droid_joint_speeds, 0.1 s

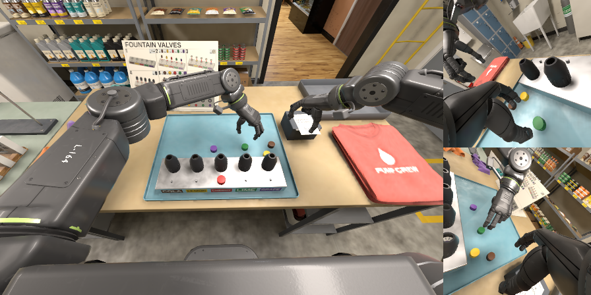R joints 122 74 -122 117 92 -49 10, 486 -266 175, 0 0 -100, 83 56 0, 65, tips 12 0 104, 20 78 106, 6 78 105, -8 34 56, -18 33 50. L joints 87 3 -97 59 126 -66 -69, 515 -109 94, -1 0 -100, 42 91 0, 49, tips 13 -8 105, 20 -70 106, 5 -70 106, -8 -34 55, -18 -33 50. Torso joints 667. Base. Head -1 53. Camera 128 -4 528, 60 -1 -80, -2 -100 0

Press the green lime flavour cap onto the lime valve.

[0.00, 0.00, 0.00, 0.00, 0.00, 0.00, 0.00, 0.18, 0.000, 0.000, 0.000, 0.000, 0.000, 0.000, 0.000, 0.000, 0.000, 0.000, 0.000, 0.000, 0.000, 0.000, 0.000, -0.13, -0.02, -0.03, -0.06, -0.05, 0.06, -0.09, 0.43, 0.000, -0.019, 0.000, -0.002, 0.019, 0.000, 0.000, 0.023, 0.000, 0.000, 0.000, 0.000, 0.000, 0.000, 0.000, -0.001, 0.000, 0.000, 0.00, 0.00, 0.00]
